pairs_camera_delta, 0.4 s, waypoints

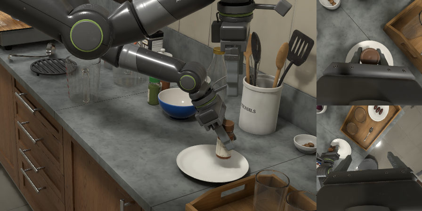R 152 -53 1038, 5 91 40, -22 40 -89, 110. L 195 96 1426, 52 82 24, -21 40 -89, 43. Camera 764, 5 -91 -42

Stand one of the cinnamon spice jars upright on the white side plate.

R: position x=+0 y=+0 z=+0 rotation rx=+0.1 ry=-0.3 rz=+0.7 | L: position x=-1 y=+27 z=+13 rotation rx=-0.2 ry=+0.0 rz=-0.1 grip=-10
